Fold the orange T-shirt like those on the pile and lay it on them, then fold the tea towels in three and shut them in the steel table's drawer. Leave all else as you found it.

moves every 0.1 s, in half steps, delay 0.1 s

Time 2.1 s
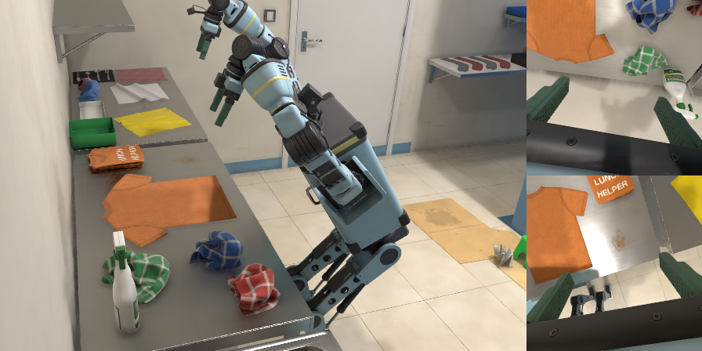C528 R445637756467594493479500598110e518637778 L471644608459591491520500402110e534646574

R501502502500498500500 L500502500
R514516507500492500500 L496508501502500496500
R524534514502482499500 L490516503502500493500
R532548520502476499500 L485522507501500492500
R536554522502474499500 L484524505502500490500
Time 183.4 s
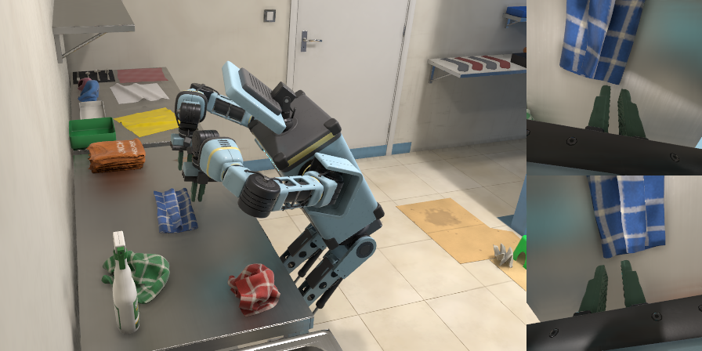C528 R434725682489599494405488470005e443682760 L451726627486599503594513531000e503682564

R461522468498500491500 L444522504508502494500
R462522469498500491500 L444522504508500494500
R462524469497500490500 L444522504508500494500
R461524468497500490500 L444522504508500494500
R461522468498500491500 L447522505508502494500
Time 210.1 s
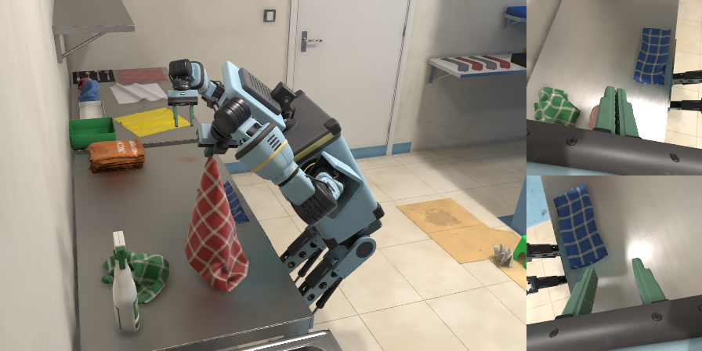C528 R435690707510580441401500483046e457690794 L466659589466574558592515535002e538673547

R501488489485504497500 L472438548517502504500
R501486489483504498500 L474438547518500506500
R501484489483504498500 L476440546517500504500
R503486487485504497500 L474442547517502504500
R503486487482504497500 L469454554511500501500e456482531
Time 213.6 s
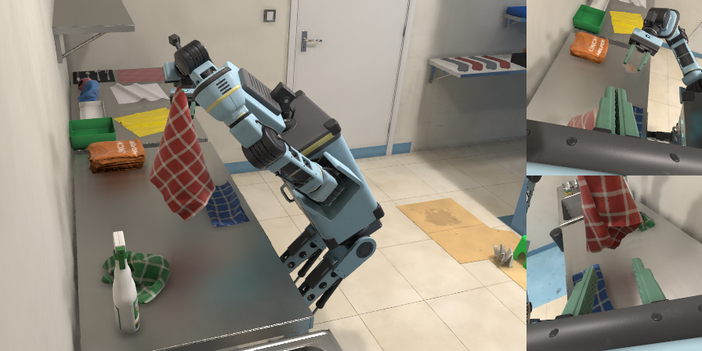C528 R437677696504537407400500495046e465698803 L440628636469558576592500538002e507653581

hold
hold
hold
hold
hold
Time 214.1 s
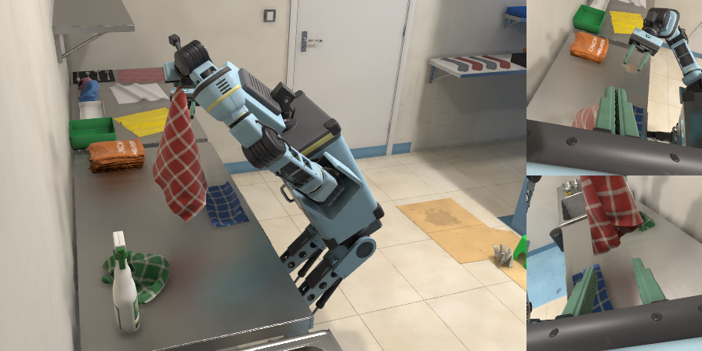C528 R437677696504537407400500495046e465698803 L440628636469558576592500538002e507653581

hold
hold
hold
hold
hold
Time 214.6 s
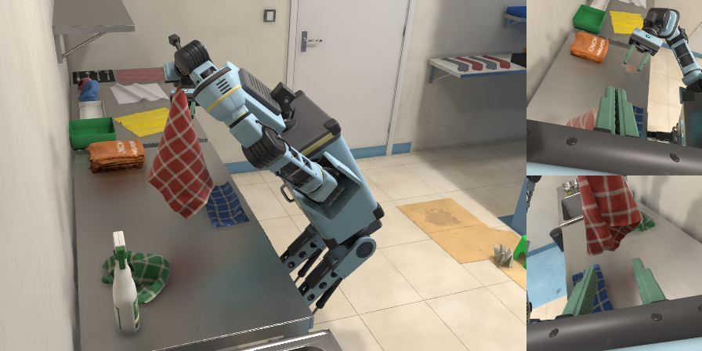C528 R437677696504537407400500495046e465698803 L440628636469558576592500538002e507653581

hold
hold
hold
hold
hold
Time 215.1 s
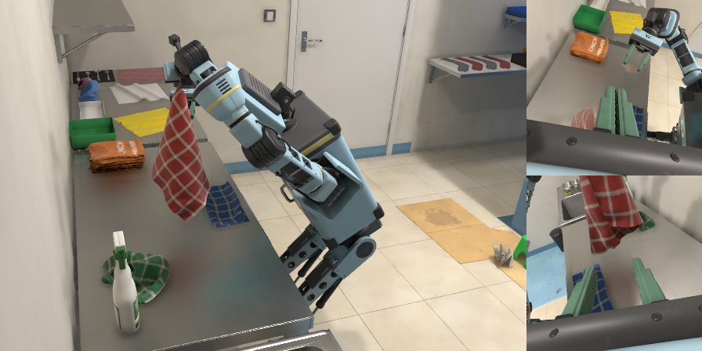C528 R437677696504537407400500495046e465698803 L440628636469558576592500538002e507653581

hold
hold
hold
hold
hold
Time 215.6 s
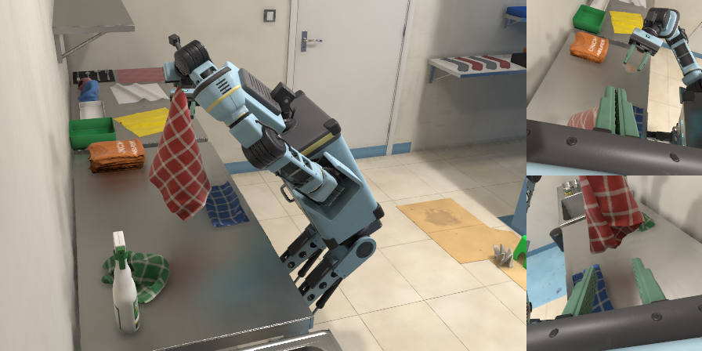C528 R437677696504537407400500495046e465698803 L440628636469558576592500538002e507653581

R500506490496494498495 L501498502500502500500
R498512481492490496500 L503496500503504500500
R495514475491486495500 L503498500503506500500
R496514473488484495500 L502498499501506502500
R496516470485484494500 L503498500500508500500
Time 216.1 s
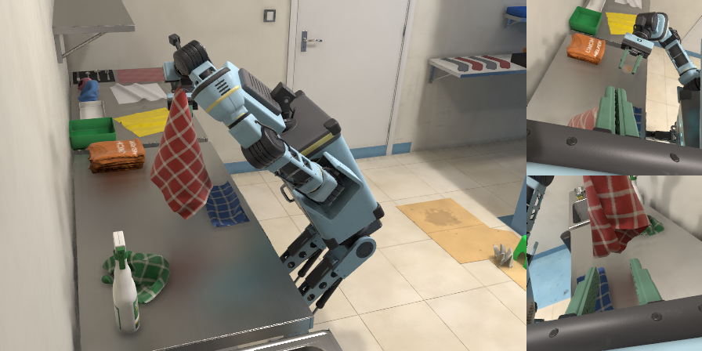C528 R436679691515530406401503485041e461701800 L440627637471556578594500535002e507653582

R495518468484484493500 L504498502502508499500
R493520467484482493500 L505496503503510500500
R495520465484480493500 L504496502503510500500
R495520465482480491500e469550453 L504498502503510500500
R495520465482480491500e471556449 L504498502503510500500
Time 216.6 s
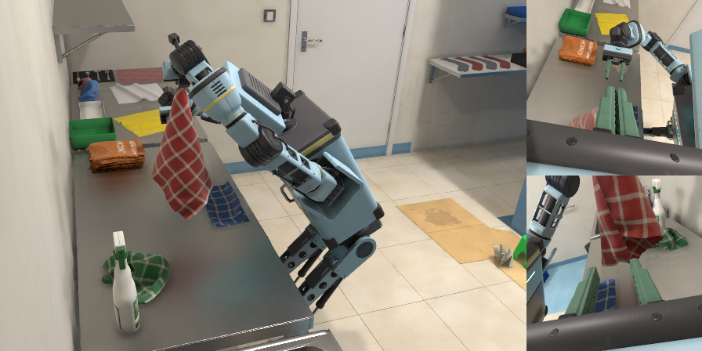C528 R434685682533514407406506468041e453711790 L442626637478555581596499526002e505653584

R494520464482480491500e472562440 L506496501503510500500
R494520464482480491500e475564435 L506496501503510500500
R494520464482480491500e480562431 L504496502501510502500
R495520465484480493500e484560427 L504496502503508500500
R493520467484480493500e489558424 L506496501503510500500
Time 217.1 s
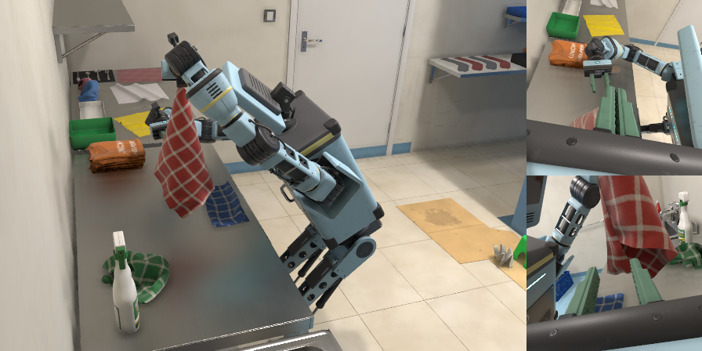C528 R433690672550496414414506449041e447728772 L443625637485553584598500518002e503653587

R493520467482482491500e492554421 L506498501503510500500
R495518468484482493500e498546424 L504496502503508500500
R500502500500500500500 L498500501500500500500
hold
hold
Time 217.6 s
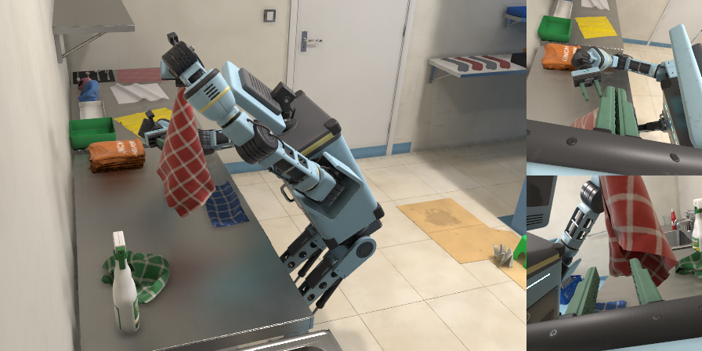C528 R431692669556490418418504444041e446733765 L444625638489552585599500513002e502653588

hold
R500502500
R498500501500500500500
Re498494504
hold
R500500500e499486511 L500500500
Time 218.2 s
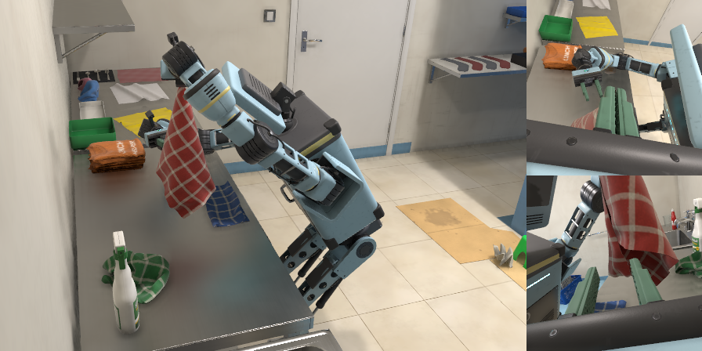C528 R431692669556490418418505444041e446732765 L443625637489552585599500514002e502653588

Re499486508
hold
hold
hold
hold
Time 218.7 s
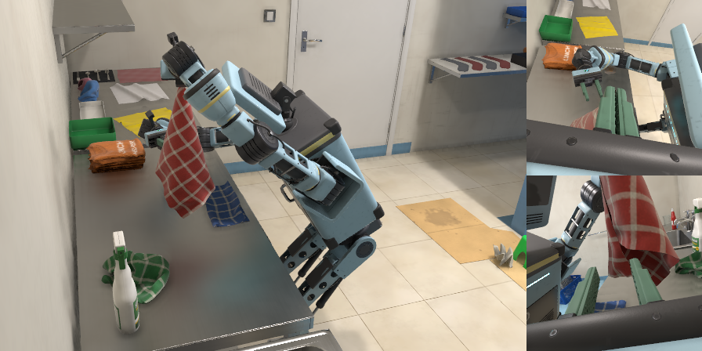C528 R431692669556490418418505444041e446731766 L443625637489552585599500514002e502653588

hold
hold
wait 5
Re498492504
Re497476515
Re496466521
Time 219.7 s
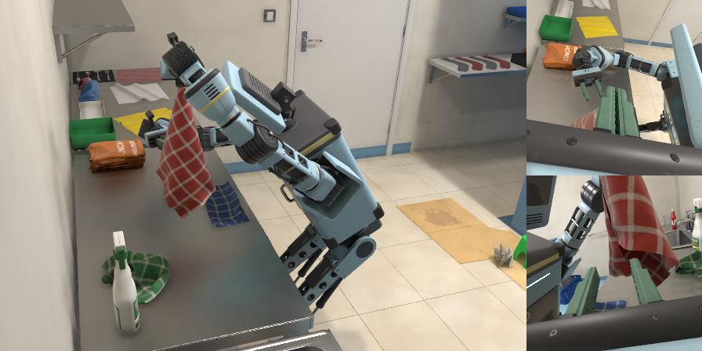C528 R431692669556490418418505444041e446729768 L443625637489552585599500514002e502653588

Re496464521
R500500500e497464518
Re497470513
hold
hold
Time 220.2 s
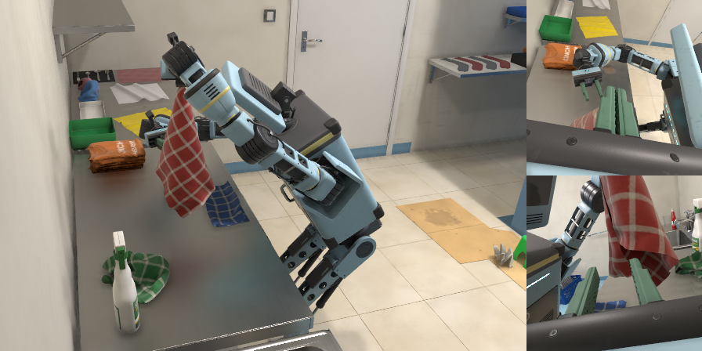C528 R431692669556490418418505444041e445721772 L443625638489552585599500514002e502653588

hold
hold
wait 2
R502496499e501512492 L501494502
R503482500e504532473 L504482502e497488505
R503466500498500501500e509536457 L506466501e498474510
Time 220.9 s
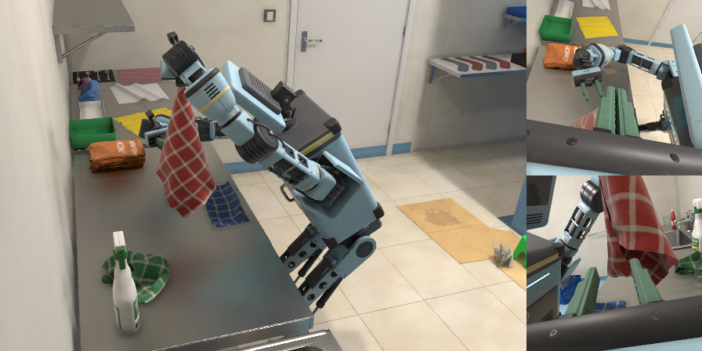C528 R432690669556490418418504444041e445724769 L444623638489552585599500514002e502651589

R501452502e509524448 L503452500498500501500e498458520
R500442500e511506444 L504442502e501444533
R500444500e511492450 L503444503e504442530
R500448500e511482457 L501450502e506446523
R500454500501500502500e512476461 L500454500500500500500e506448521
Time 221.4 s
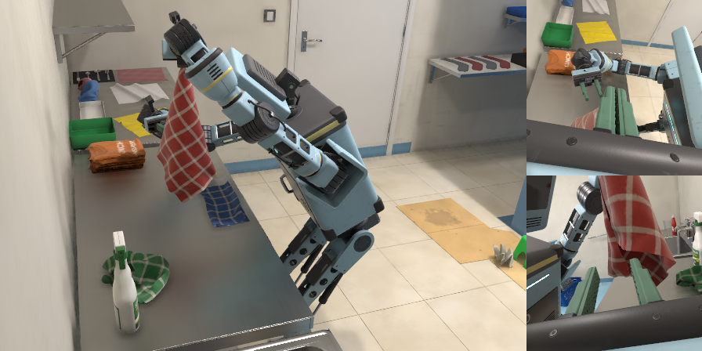C528 R432674669556490418417504444041e448725756 L445608638488552584599500514002e503637595

R502456499e514472463 L499454498e508448522
R502460499500500500500e518472462 L497458500e507448525
R499470498e522474464 L494470499e505460509
R496486498500500497500e523484465 L490486498e502478496
R496504498e514502473 L491502495500500497500
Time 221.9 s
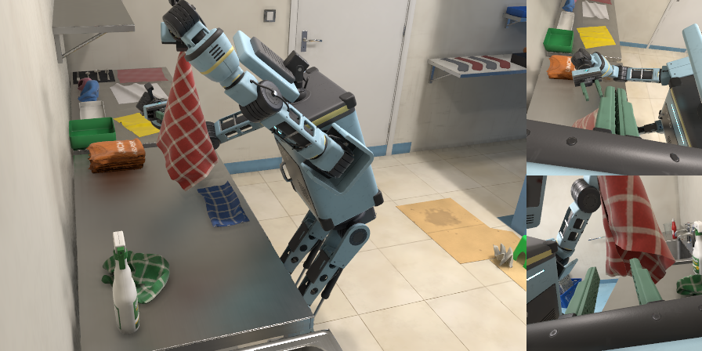C528 R432666669556490417417504444041e454718746 L444599638488552584599501514002e504625599

L492508496
hold
hold
L506496501
hold
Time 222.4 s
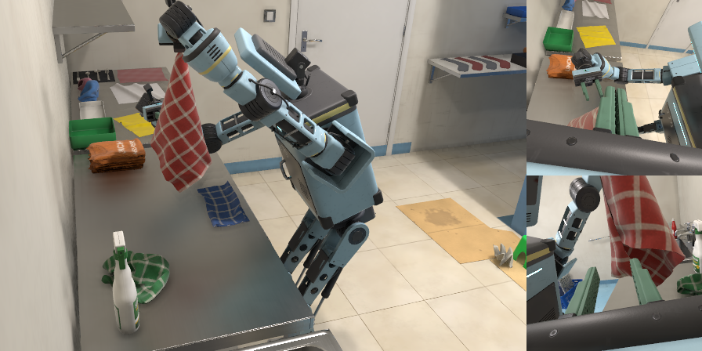C528 R432667669556490417417504444041e454719745 L443600638489552585599499514002e504625600

hold
hold
R500498500
hold
hold
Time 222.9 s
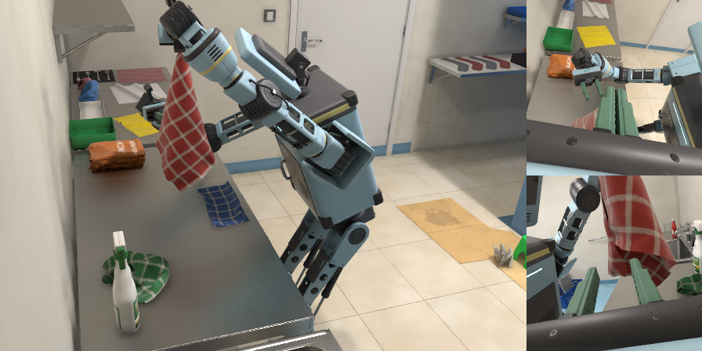C528 R431667669556490417417504444041e454719745 L443600637489552585599499514002e504625600

hold
R500500500
hold
hold
hold
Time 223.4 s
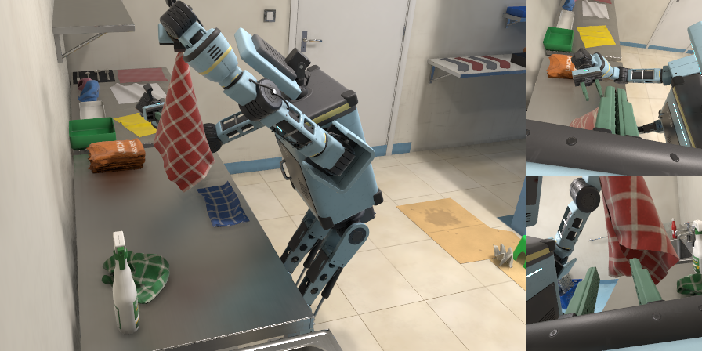C528 R431667669556490417417504444041e454719745 L443600637489552585599499514002e504625600

hold
hold
hold
hold
hold
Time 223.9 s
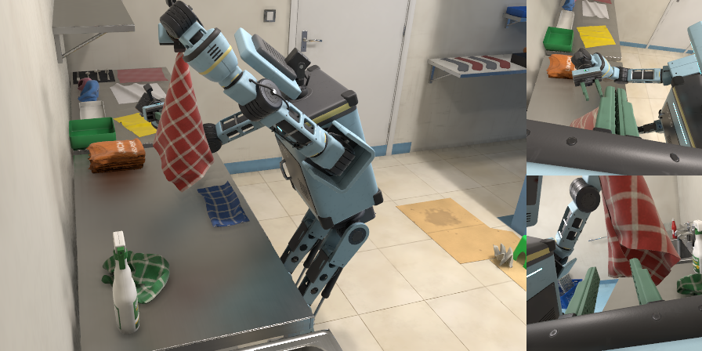C528 R431667669556490417417504444041e454719745 L443600637489552585599499514002e504625600

hold
hold
hold
hold
hold
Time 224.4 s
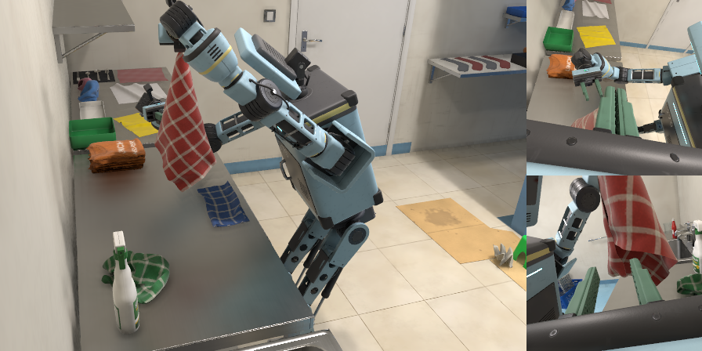C528 R431667669556490417417504444041e454719745 L443600637489552585599499514002e504625600

hold
hold
hold
hold
hold
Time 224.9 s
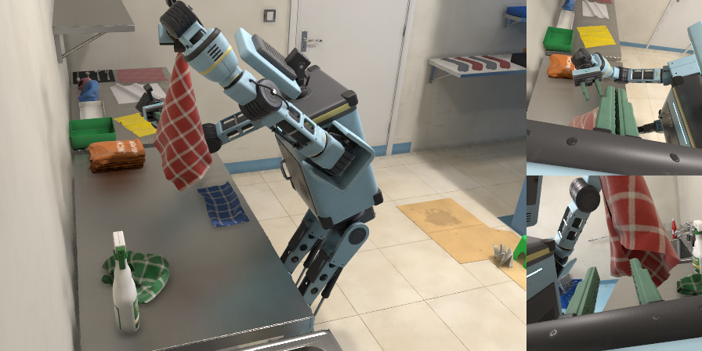C528 R431667669556490417417504444041e454719745 L443600637489552585599499514002e504625600

hold
hold
hold
hold
hold
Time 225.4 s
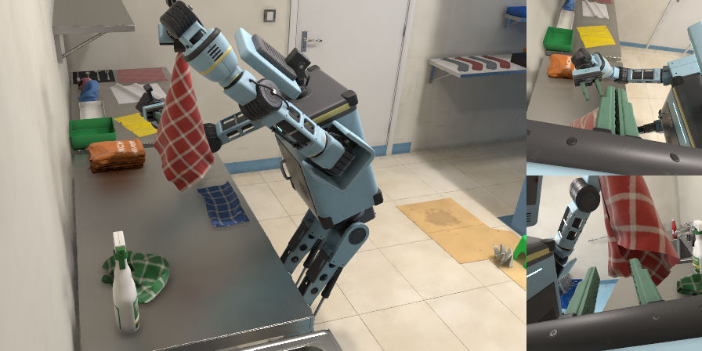C528 R431667669556490417417504444041e454719745 L443600637489552585599499514002e504625600

hold
hold
hold
hold
hold
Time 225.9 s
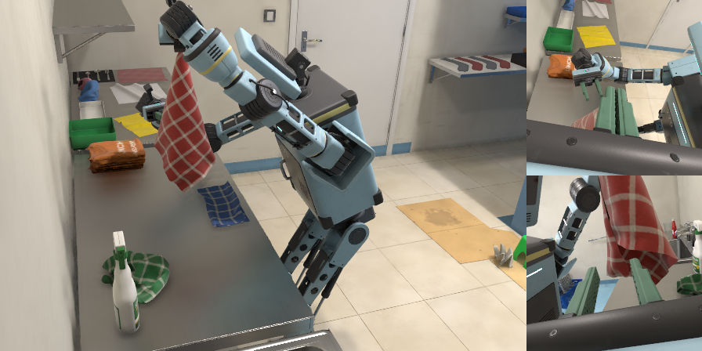C528 R431667669556490417417504444041e454719745 L443600637489552585599499514002e504625600

hold
hold
hold
hold
hold
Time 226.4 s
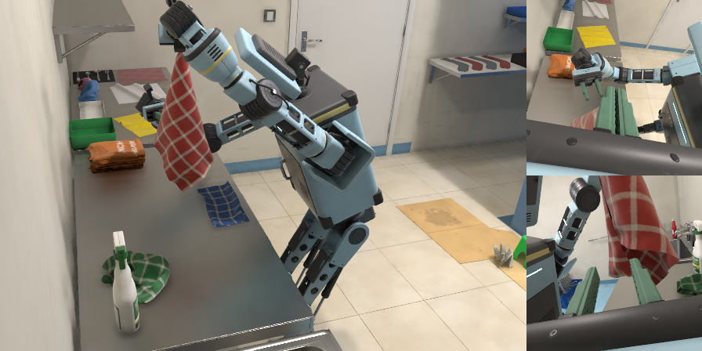C528 R431667669556490417417504444041e454719745 L443600637489552585599499514002e504625600

hold
hold
hold
hold
hold
